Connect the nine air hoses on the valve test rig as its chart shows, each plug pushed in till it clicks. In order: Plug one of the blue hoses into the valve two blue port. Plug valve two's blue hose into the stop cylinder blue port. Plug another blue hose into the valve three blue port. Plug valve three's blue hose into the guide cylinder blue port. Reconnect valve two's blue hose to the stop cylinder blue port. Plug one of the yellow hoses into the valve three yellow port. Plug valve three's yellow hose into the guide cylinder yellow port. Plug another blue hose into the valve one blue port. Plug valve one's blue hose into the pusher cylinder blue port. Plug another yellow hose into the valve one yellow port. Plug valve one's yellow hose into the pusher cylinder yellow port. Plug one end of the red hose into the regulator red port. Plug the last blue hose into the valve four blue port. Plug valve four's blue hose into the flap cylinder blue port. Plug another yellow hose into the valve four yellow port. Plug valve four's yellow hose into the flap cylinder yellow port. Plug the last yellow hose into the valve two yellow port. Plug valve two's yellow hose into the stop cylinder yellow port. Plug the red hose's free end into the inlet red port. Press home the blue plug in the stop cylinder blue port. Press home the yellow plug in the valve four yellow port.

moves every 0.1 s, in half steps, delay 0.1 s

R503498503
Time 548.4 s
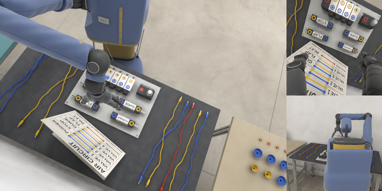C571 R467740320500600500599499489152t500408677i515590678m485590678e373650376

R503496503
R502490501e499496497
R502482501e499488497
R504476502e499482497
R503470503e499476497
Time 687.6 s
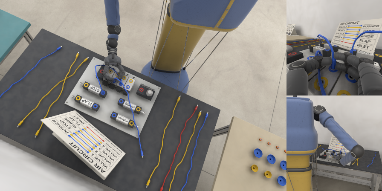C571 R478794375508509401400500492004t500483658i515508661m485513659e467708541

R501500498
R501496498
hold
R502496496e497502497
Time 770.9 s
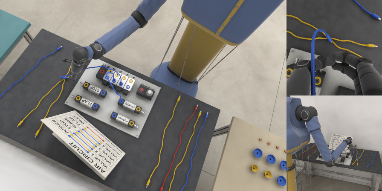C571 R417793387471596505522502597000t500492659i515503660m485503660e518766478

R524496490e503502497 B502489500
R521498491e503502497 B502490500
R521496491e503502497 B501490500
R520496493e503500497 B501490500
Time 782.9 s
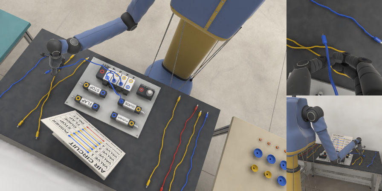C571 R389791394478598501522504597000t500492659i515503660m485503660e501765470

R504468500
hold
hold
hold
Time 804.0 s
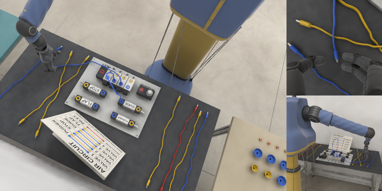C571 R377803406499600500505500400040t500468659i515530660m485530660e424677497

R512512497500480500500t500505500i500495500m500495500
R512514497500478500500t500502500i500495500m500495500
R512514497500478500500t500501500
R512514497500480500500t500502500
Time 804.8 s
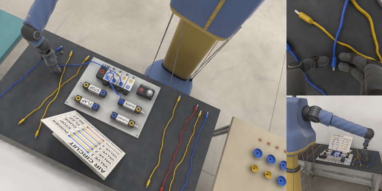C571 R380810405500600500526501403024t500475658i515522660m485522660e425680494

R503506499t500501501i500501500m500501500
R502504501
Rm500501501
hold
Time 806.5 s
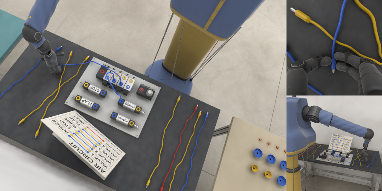C571 R380812405499600500526500403008t500481659i515508660m485516660e425681494

Rt500501500i500498500
Rt500505498i500498498m500497499
Rt500508497i500496497m500495498
Rt500510495i500494496m500493497
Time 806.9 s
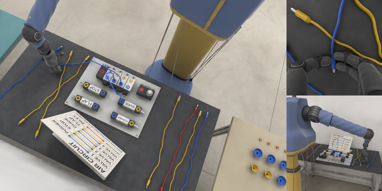C571 R380812405499600500526500403006t500482658i515507660m485515660e425681494

hold
Rt500508496
Ri500493497
hold
R502496501t500510495i500491495m500491496
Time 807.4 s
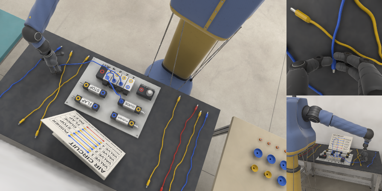C571 R380812405499600500526500403004t500484658i515507660m485515660e425681494

R502492501t500516491i500486492m500487493
R502486501t500517490i500485491m500486493
R502478501
R506470500i500485491m500485493
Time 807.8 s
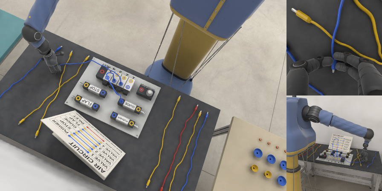C571 R380810405499600500526501403002t500486657i515506660m485514659e425680495

R513456499497500501500e495480513
R520444498494506500500
R526444496486516492500t500516490m500485492
R530456491479522487500
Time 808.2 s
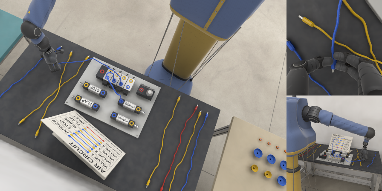C571 R383801405499600497522497403001t500486657i515506660m485514660e424675501

R531464489475526481500
R531468487474524478500
R532470485475524477500
R533472484478524475500
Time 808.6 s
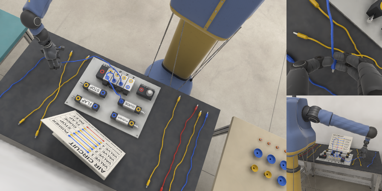C571 R389795402510597480504479402001t500486657i515506661m485514660e426672512

R534474482479522474500
R536476482479520472500
R536478482478520469500
R536480481479520467500
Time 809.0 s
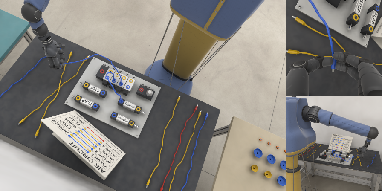C571 R396790398523590464483467407001t500486657i515506661m485514660e428672519

R536480481482518466500
R539480480484516465500
R540482478484514465500
R541484476484512465500e503522493
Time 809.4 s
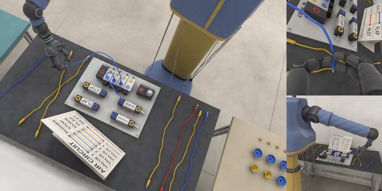C571 R404786393537578450464463415001t500486657i515506661m485514660e429675521

R541486476488512462500
R541486474488512462500
R546488474488510462500
R547488472488508462500
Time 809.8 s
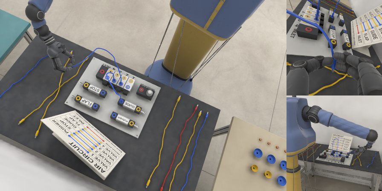C571 R412783388551562440447467422001t500486657i515506661m485514660e431680520

R549488471490508461500
R551488467490508461500
R553490466490508461500
R561492463488508460500
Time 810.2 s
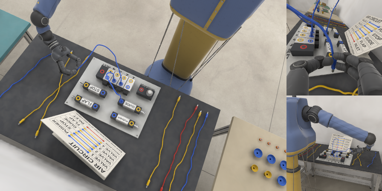C571 R422781381561542433435478427001t500486657i515506661m485514660e434690518

R565492460488510462500
R571494454488512462500
R579496451489514465500
R586500445488516467500e558592507
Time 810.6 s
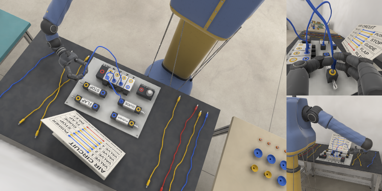C571 R435779371565519426426491433001t500486657i515506661m485514660e442705518

R592506441493518471500
R592512441497518477500
R578518448498512488500
R564522457
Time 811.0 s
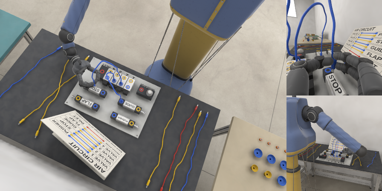C571 R453781359558505419419503442001t500486657i515506661m485514660e454722520

R546522469
R530520480500502500500
R515512491
hold
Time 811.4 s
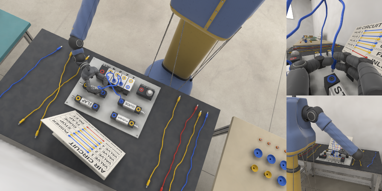C571 R461785353557504418418504443001t500486657i515506661m485514660e457727517

hold
R504496500
hold
hold
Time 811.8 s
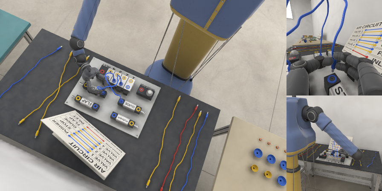C571 R461786353557504418418504443001t500486657i515506661m485514660e457727517

R504498502501500503500
R503500503503500508500
R505504504503500512500
R505506504504500517500t500515491i500486491
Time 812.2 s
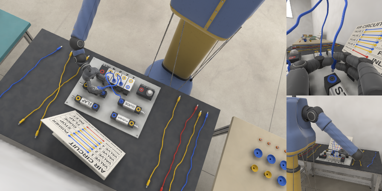C571 R461786354557507418418502443001t500486657i515506660m485513660e456725518

R507506505506500518500m500486493
R504504506506500518500m500485492
R504506506506500518500t500516490i500485490
R505508504
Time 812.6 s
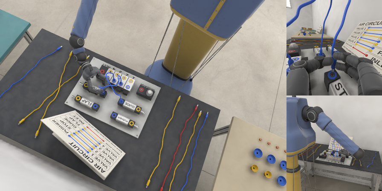C571 R462788354556516418418493443001t500486657i515505660m485513660e454722520

R504510502
R504510500
R503508499
R502506501t500515491i500486491m500486492
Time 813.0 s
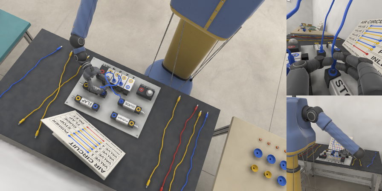C571 R462791355555519419418492443000t500486657i515505660m485513660e454722519

R501504503t500512493i500489493m500488494
R501506503t500514492i500487492
R501510503t500515491i500486491m500486492
R502516501t500517490i500484490m500484492
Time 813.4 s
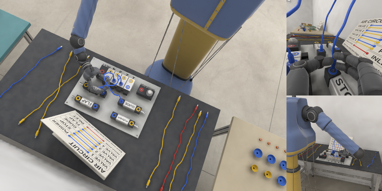C571 R462792355555519419418491443001t500486658i515505661m485513660e454723519

R502520501
R502522501
R502526501m500485491
R504528502502500501500
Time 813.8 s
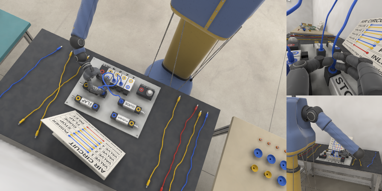C571 R462793355555518419418491443001t500486658i515505661m485513660e454723518

hold
hold
hold
R504522502
R504514502
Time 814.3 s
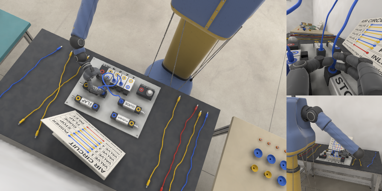C571 R462793355555519419419491443001t500486658i515505661m485513660e454723518

R504510502e496498498
R504508502
R504506502
hold
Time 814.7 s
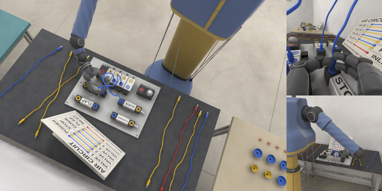C571 R462793355555519419419491443001t500486658i515505661m485513660e453722518

hold
R504500502
R504492502
R502484501
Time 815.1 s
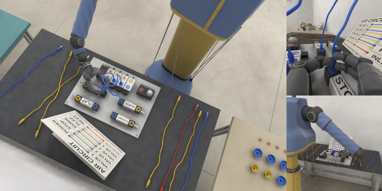C571 R462792355555519419418492443001t500486658i515505661m485513660e454722519

R503476499t500516490i500485491m500486492
R504472500i500485490m500485492
R506478502t500517489i500484490m500485492
R504486502
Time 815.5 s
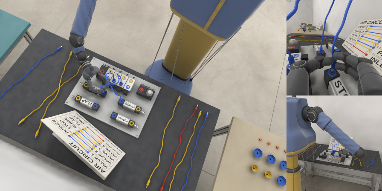C571 R462788355555519419418491443000t500486658i515505661m485513660e453720520

hold
hold
hold
hold
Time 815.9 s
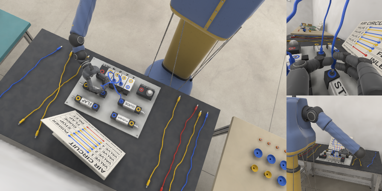C571 R462788355555519419418492443000t500486658i515505662m485513660e453720520

hold
hold
R502500501501500498500
R502506501500500496500
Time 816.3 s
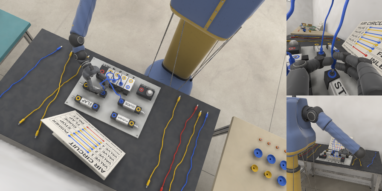C571 R462788355555519419418492443000t500486658i515505662m485513660e453720520

R502510501500500496500
R502512501501500498500
R502510501
R502508501
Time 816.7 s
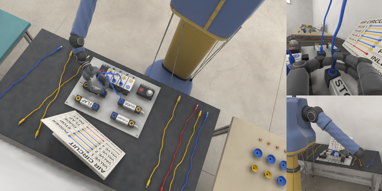C571 R462791355556518419418494443000t500486658i515505662m485513660e454722519

R502506501
R502504501
R502506501
R502510501
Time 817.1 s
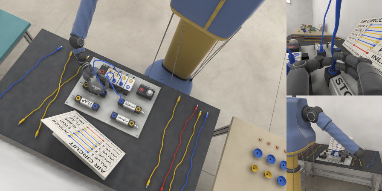C571 R461792355556518419418494443000t500486658i515505662m485513660e454722519

R502516501
R502520501
R502522501
R504526502
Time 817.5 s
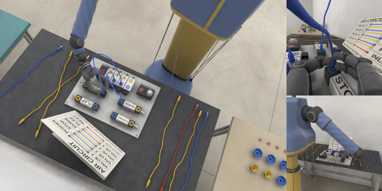C571 R461793355556517419418493443000t500486658i515505662m485512660e454723518

R504528502
hold
hold
hold
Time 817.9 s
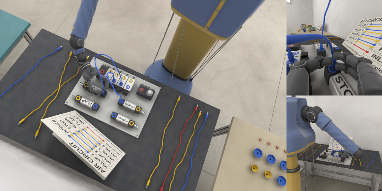C571 R461793355556518419418493443000t500486658i515505662m485512660e454723517

R504518502
R504512502
R504508502
R504504502
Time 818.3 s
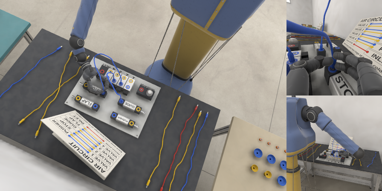C571 R461793355556518419418494443000t500486658i515505662m485512660e454723518

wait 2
Rt500518489i500484489
Rt500515491i500488491m500488493
Rt500505496i500501495m500497497
Rt500495500i500512498m500505499
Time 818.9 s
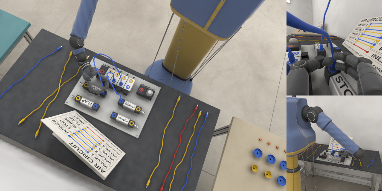C571 R461793355556518419418494443001t500486658i515506662m485512660e454723518

Rt500492501i500513498m500507500
Rt500492502i500511499m500508501
Ri500507500m500505501
Rt500499500i500502500m500502500
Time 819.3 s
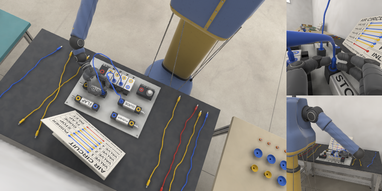C571 R461794355556518419418494443019t500478659i515520660m485520660e454723518

hold
R504490500i500499500m500499500
R503478499
R502478501
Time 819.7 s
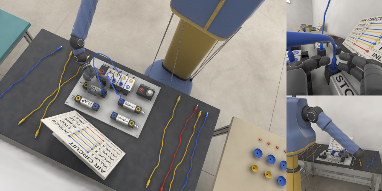C571 R462793355556518419418494443020t500478659i515521660m485520660e454723519

hold
hold
Rt500502500i500499500m500498500
Rt500505500i500495500m500495500
Rm500495500
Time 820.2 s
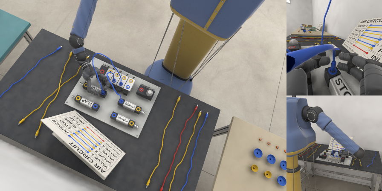C571 R461791355556518419418494443018t500479659i515520660m485519660e454722519

Rt500504500i500495500m500495500
Rt500504500i500495500m500495500
Rt500499500i500495500m500499500
Ri500495500m500500499
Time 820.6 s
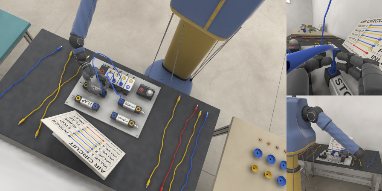C571 R461791355556518419418494443008t500484659i515514660m485514661e454722519

Ri500495500
Ri500495500
Rt500505497i500498498m500496498
Rt500512494i500494496m500491496
